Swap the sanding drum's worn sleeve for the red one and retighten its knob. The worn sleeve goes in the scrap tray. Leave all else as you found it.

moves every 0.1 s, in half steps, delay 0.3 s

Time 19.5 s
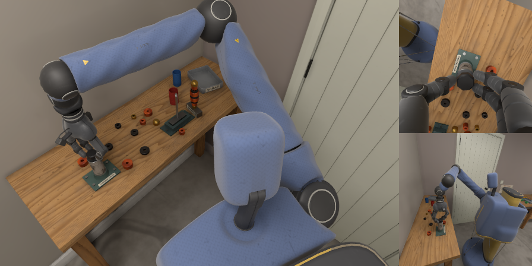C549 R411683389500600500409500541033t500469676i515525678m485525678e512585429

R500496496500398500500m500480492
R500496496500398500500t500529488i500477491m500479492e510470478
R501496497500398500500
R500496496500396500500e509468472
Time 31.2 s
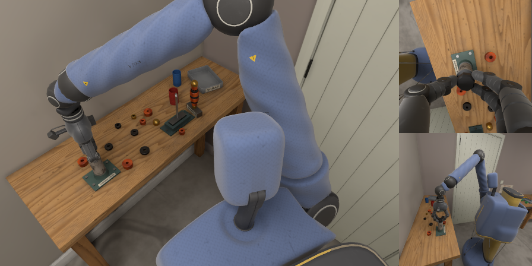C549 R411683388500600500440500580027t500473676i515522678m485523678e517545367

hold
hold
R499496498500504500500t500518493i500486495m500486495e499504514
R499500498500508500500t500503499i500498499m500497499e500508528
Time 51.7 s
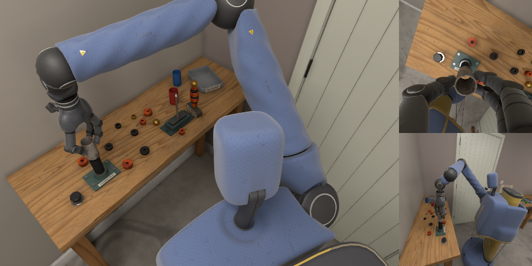C549 R411669389499600500532500595032t500470676i515525678m485525678e519567416

R563494588500534500500e569490527
R564492590500534500500e567504539
R564494592502534499500
R562494589502534499500e561504529
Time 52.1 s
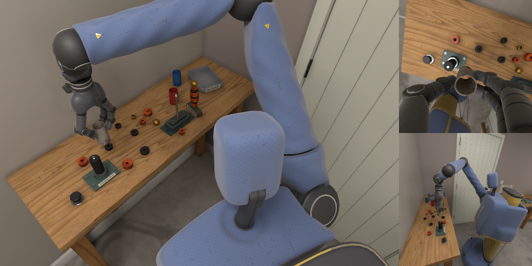C549 R420665403500600499551501586032t500470676i515525678m485525678e530562417

R562494589502536499500e562488507
R561492587502534499500e559488502
R562490586502534499500e555498514
R562492589502534499500e552510525
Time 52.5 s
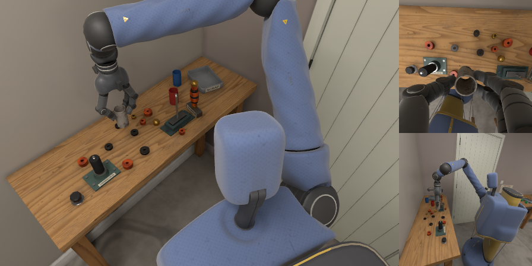C549 R434664422499600499570501571032t500470676i515525678m485525678e544563425

R561492592500534500500e549510524
R562494589499534498500e544498504
R563492588501534497500e540488493
R561492587503534498500e538496501
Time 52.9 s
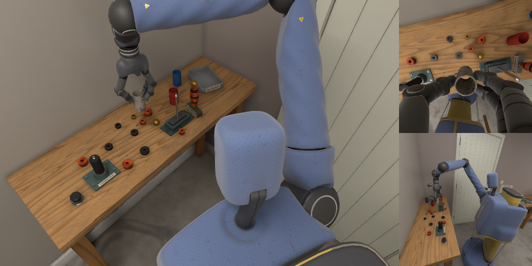C549 R447663442499600500586501551032t500470676i515525678m485525678e557562428

R562494589502534499500e537510515
R563500591502534499500e535516521
R563504591502534499500e532518523
R561506587502536499500e528520523
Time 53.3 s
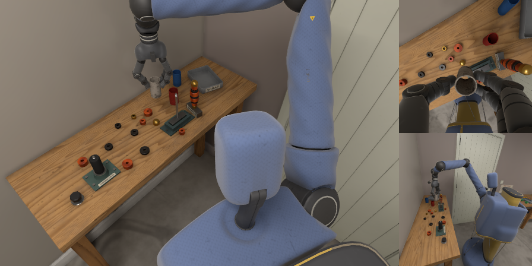C549 R460662461500600499596501528032t500470676i515525678m485525678e567562428

R561510587502536499500
R561514587502534499500
R561518587502534499500
R560524586502534499500
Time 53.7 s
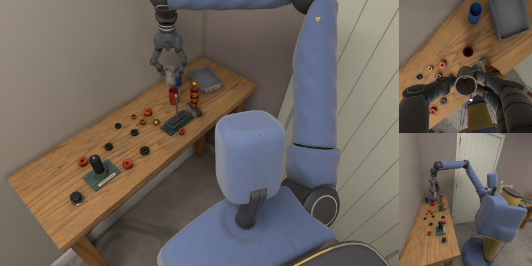C549 R473663480499600499600501503032t500470676i515525678m485525678e575565433

R560530586502534499500
R559532584502534499500
R557538580502534499500e511536531
R554542580502534499500
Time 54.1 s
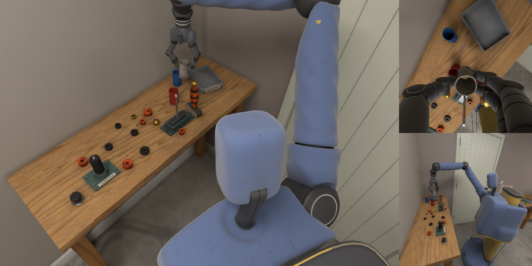C549 R486668499499600499598500478032t500470676i515525678m485525678e580571439

R554544580502534499500
R557544580502534499500
R556544579502534499500
R549544571502532499500
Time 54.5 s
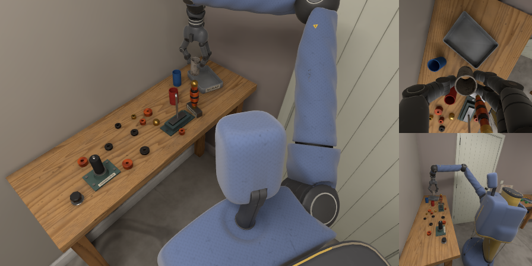C549 R497676515500600499591500458032t500470676i515525678m485525678e583578445

R532542546502524499500
R518536522503516501500
R506518506503508501500
hold
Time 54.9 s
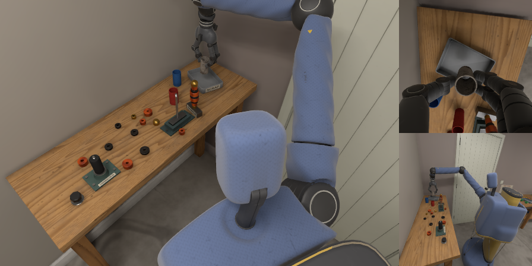C549 R509687533500600499576499435032t500470676i515525678m485525678e585587452

R495496496502500499500
hold
R498502497
R499518498501500497500
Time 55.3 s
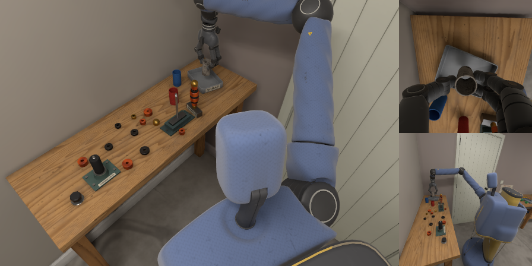C549 R511691535499600499573500431032t500470676i515525678m485525678e587591454

R499534498502500496500e488514512
R496544498502500496500
R498538497502500496500
R500528496m500486495
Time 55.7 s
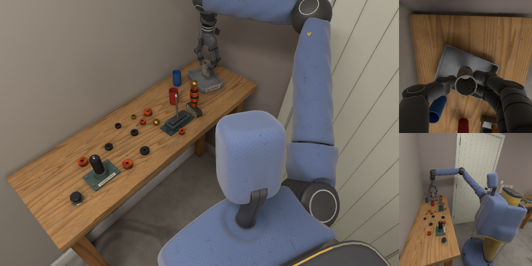C549 R510694535501600500573499431032t500470676i515525678m485525678e586592455

R501514497
R501504497
hold
hold
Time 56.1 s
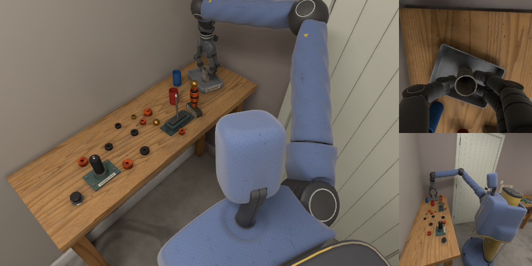C549 R510702535503600501573499431032t500470676i515525678m485525678e586594457

R499498498t500511497i500492498m500491498
R498496497t500503499i500498499m500497499
R498494497t500499500i500501500m500501500
R500492496t500498500i500502500m500502500
R501476497t500497500i500503500m500503500
